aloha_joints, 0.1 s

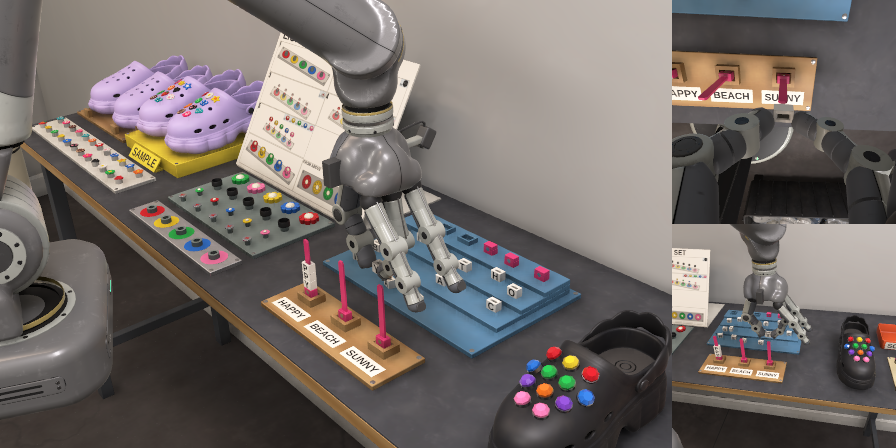R joints -10 10 -15 117 -13 63 43, 504 -31 144, 0 0 -100, 38 -93 0, 14, tips 0 -21 176, 30 113 167, 0 17 178, -30 111 168. Torso joints 692. Base. Camera 277 -920 666, 18 87 -45, 97 -23 -7
[-0.166, 0.180, -0.261, 2.036, -0.233, 1.091, 0.759, 0.10, 0.000, -0.021, 0.176, 0.030, 0.113, 0.167, 0.000, 0.017, 0.178, -0.030, 0.111, 0.168, 0.692, 0.000, 0.000, 0.000]

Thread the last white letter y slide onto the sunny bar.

[-0.169, 0.191, -0.257, 2.047, -0.231, 1.065, 0.760, 0.00, 0.000, -0.018, 0.175, 0.030, 0.116, 0.165, 0.000, 0.012, 0.176, -0.030, 0.111, 0.167, 0.692, 0.000, 0.000, 0.000]
